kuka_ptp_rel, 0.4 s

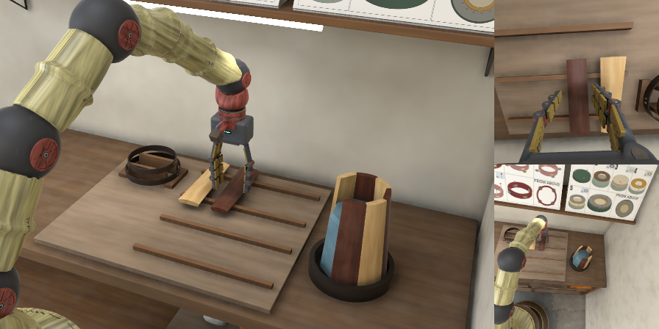R joints -12 34 13 78 0 55 -9, 701 138 70, -1 -1 -100, -36 93 0, 66. Torso joints 97. Base. Camera -133 -713 839, 62 59 -52, 70 -72 1

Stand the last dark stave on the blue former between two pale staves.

PTP_REL {A1 -0.02, A2 0.55, A3 0.36, A4 -0.10, A5 0.45, A6 -0.77, A7 -0.20}
